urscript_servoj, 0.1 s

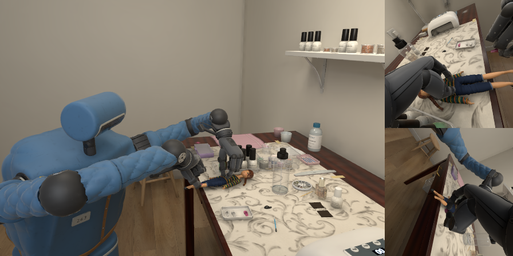R joints 140 4 -92 91 -54 38 127, 533 200 53, 29 37 -88, -56 81 15, 0, tips 17 36 108, 25 56 108, 6 45 64, -13 42 57. L joints 145 87 -92 122 101 -73 27, 557 345 37, -7 -20 -98, -97 25 1, 4, tips 17 -32 124, 25 -61 124, 6 -44 75, -13 -40 67. Torso joints 10. Camera 1024 -525 502, -56 78 -28, 82 58 -1
servoj([2.4357, 0.0713, -1.6140, 1.5836, -0.9406, 0.6697, 2.2124]) # right
rq_move(255) # right
set_thumb([0.017, 0.036, 0.108]) # right
set_index([0.025, 0.056, 0.108]) # right
set_middle([0.006, 0.045, 0.064]) # right
set_ring([-0.013, 0.042, 0.057]) # right
servoj([2.5352, 1.5259, -1.6025, 2.1364, 1.7547, -1.2726, 0.4738]) # left
rq_move(245) # left
set_thumb([0.017, -0.032, 0.124]) # left
set_index([0.025, -0.061, 0.124]) # left
set_middle([0.006, -0.044, 0.075]) # left
set_ring([-0.013, -0.040, 0.067]) # left
set_torso([0.010])

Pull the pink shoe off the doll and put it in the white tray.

servoj([2.5074, 0.0693, -1.7046, 1.5677, -0.9891, 0.5842, 2.3568]) # right
set_thumb([0.019, 0.046, 0.102]) # right
set_index([0.024, 0.047, 0.103]) # right
set_ring([-0.013, 0.041, 0.057]) # right
servoj([2.5317, 1.5278, -1.6065, 2.1394, 1.7512, -1.2711, 0.4750]) # left
rq_move(255) # left
set_thumb([0.018, -0.039, 0.122]) # left
set_index([0.025, -0.057, 0.123]) # left
set_middle([0.006, -0.044, 0.073]) # left
set_ring([-0.013, -0.040, 0.065]) # left
